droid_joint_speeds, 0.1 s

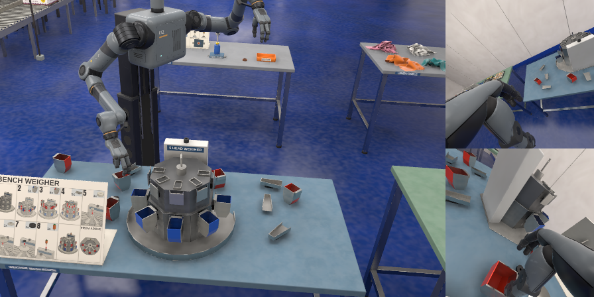R joints -49 16 15 119 25 -40 4, 241 -488 843, -1 -1 -100, 93 -37 0, 69, tips 17 4 124, 27 89 125, 6 89 124, -13 40 67. L joints 22 72 17 131 90 -94 17, 469 281 1313, 1 1 -100, -86 51 0, 69, tips 17 -4 124, 27 -89 125, 6 -89 125, -13 -40 67. Torso joints 792. Base. Camera 1412 -1553 1865, -45 74 -51, 84 54 5

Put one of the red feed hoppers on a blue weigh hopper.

[-0.10, -0.01, -0.05, 0.04, 0.05, 0.07, -0.08, 0.27, 0.000, 0.000, 0.000, 0.000, 0.000, 0.000, 0.000, 0.000, 0.000, 0.000, 0.000, 0.000, 0.02, 0.01, -0.02, -0.01, 0.00, 0.00, 0.00, 0.28, 0.000, 0.000, 0.000, 0.000, 0.000, 0.000, 0.000, 0.000, 0.000, 0.000, 0.000, 0.000, 0.000, 0.000, 0.000, 0.00]
